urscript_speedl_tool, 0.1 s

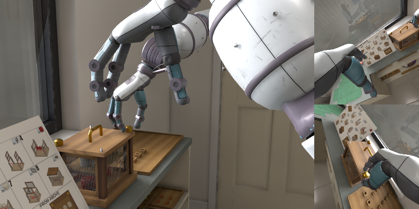R -89 350 1218, 3 100 3, -93 4 -36, 29, tips 22 33 153, 34 83 155, 9 83 154. L -25 133 664, 0 100 -1, 94 0 -33, 119, tips 21 14 152, 30 -130 154, 6 -130 154. Base. Camera 543, 0 23 97, 100 0 0

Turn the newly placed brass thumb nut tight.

speedl(in_tool([-0.001, 0.005, -0.003, 0.00, -0.04, -1.18]), a=5) # right
rq_move(192) # right
set_thumb([0.000, 0.000, 0.000]) # right
set_index([0.000, 0.000, 0.000]) # right
set_middle([0.000, 0.000, 0.000]) # right
speedl(in_tool([0.000, 0.000, 0.000, 0.00, 0.00, 0.00]), a=5) # left
rq_move(0) # left
set_thumb([0.000, 0.000, 0.000]) # left
set_index([0.000, 0.000, 0.000]) # left
set_middle([0.000, 0.000, 0.000]) # left
set_base([0.000, 0.000, 0.00])
